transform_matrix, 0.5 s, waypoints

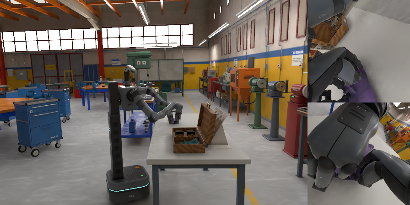R 585 -98 816, 1 1 -100, 34 94 2, 4, tips 17 39 122, 25 59 123, 6 59 123, -13 40 61. L 503 -100 817, 17 -7 -98, 26 97 -2, 8, tips 17 -36 122, 25 -60 123, 6 -61 123, -13 -40 61. Base. Camera -394 -2453 1429, 28 95 -15, 96 -29 -3
right matrix: -0.939 0.345 0.007 0.585 0.345 0.939 0.014 -0.098 -0.002 0.015 -1.000 0.816; gripper: 0.004; thumb: 0.017 0.039 0.122; index: 0.025 0.059 0.123; middle: 0.006 0.059 0.123; ring: -0.013 0.040 0.061
left matrix: -0.951 0.261 0.167 0.503 0.253 0.965 -0.065 -0.100 -0.178 -0.020 -0.984 0.817; gripper: 0.008; thumb: 0.017 -0.036 0.122; index: 0.025 -0.060 0.123; middle: 0.006 -0.061 0.123; ring: -0.013 -0.040 0.061
base: 0.000 0.000 0.000

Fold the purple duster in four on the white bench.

right matrix: -0.939 0.344 0.006 0.586 0.344 0.939 0.012 -0.095 -0.001 0.014 -1.000 0.815; gripper: 0.000; thumb: 0.020 0.059 0.113; index: 0.024 0.051 0.121; middle: 0.006 0.049 0.120; ring: -0.013 0.041 0.062
left matrix: -0.951 0.261 0.166 0.503 0.253 0.965 -0.065 -0.099 -0.177 -0.020 -0.984 0.817; gripper: 0.000; thumb: 0.019 -0.058 0.114; index: 0.024 -0.050 0.121; middle: 0.006 -0.051 0.120
